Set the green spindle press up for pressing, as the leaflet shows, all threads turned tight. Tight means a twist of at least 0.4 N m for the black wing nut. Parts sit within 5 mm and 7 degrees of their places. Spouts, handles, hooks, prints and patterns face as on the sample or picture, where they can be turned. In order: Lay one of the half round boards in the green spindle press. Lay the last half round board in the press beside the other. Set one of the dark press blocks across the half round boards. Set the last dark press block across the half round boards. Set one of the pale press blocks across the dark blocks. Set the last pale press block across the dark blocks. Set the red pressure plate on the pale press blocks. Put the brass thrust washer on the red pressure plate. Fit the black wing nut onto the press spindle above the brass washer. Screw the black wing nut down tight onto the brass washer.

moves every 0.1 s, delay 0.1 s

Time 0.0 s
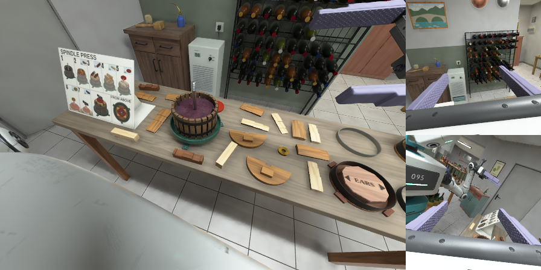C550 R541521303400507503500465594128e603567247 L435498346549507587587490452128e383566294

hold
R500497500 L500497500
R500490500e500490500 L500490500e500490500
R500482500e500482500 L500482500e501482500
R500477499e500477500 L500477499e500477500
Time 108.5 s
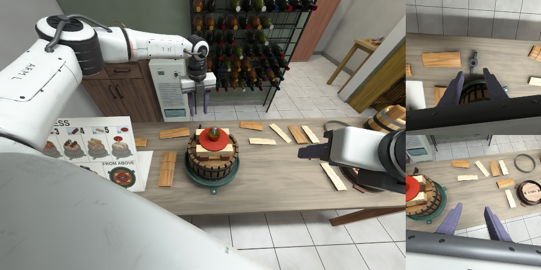C550 R565575294516585551595500470056e621538230 L494610373500600500597500524050e435527329

L500530500
L500538500
L500540501
L500537501
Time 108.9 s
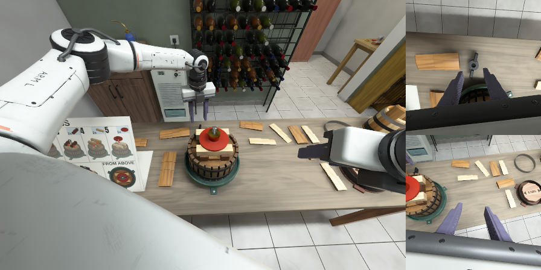C550 R565575294516585551595500470056e621538230 L494622373500600500597500524050e437533329

L500529500
L500520499
L500509500
L500503500
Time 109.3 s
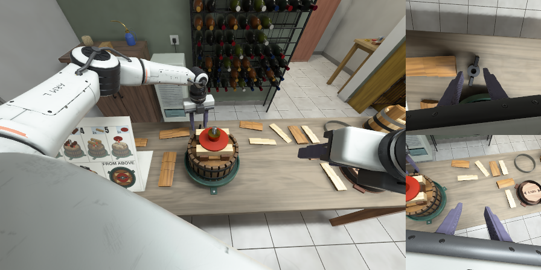C550 R565575294516585551595500470056e621538230 L494635373500600500597500524050e439540329

hold
hold
L500505500e502500500
L500510500e504502500
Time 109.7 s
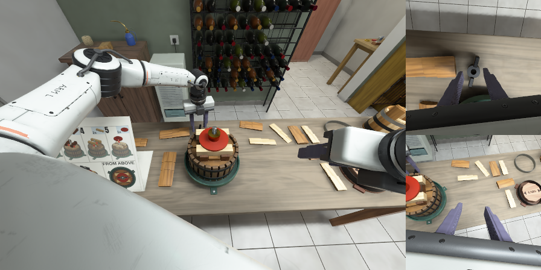C550 R565575294516585551595500470056e621538230 L494636373500600500597500524050e439541329

L501513500500499500500
L500514500
L500513500
L500510500
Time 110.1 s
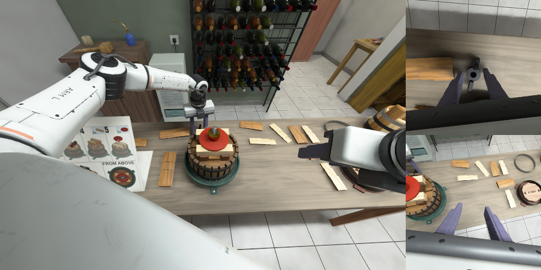C550 R565574294516585551595500470056e621538230 L494642373500600500597500524050e441543329

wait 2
L500500500500500500460
L500500500500500500460
L500500500500500500460
hold
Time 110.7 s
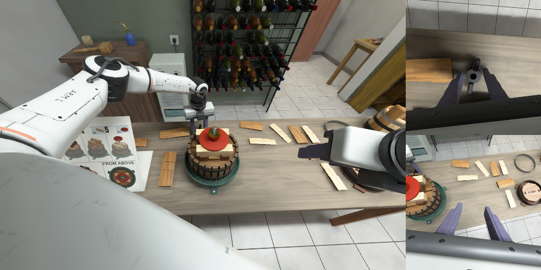C550 R565574294516585551595500470056e621538230 L494644373500600500597500524050e442544329

L500500500500500500460
L500500500500500500490
L500500500500500500490
L500500500500500500490
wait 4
L500492500
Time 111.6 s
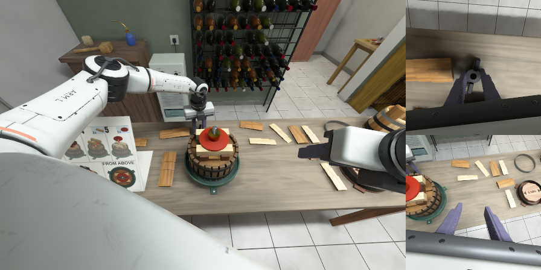C550 R565574294516585551595500470056e621538230 L494644373500600500597500524033e442544329

L500481500
L501467498500502500500
L502458494499506500500
L504453489499510500500
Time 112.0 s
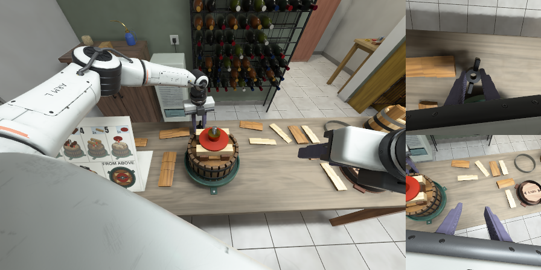C550 R565574294516585551595500470056e621538230 L494634372500600500598500522033e440540329

L505452484500514500500
L505452482500515500500
L505452482499515500500
L506452483499516500500
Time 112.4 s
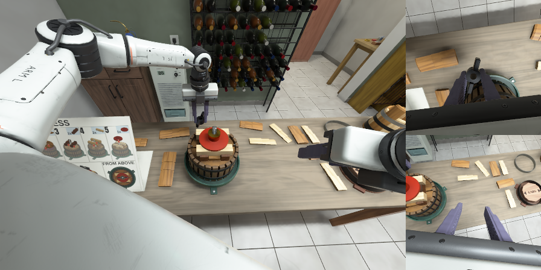C550 R565574294516585551595500470056e621538230 L496613366500600501600500501033e433528329

L506453483500516500500e497475496
L506453481500516500500
L506454479500516500500
L508460476499516500500
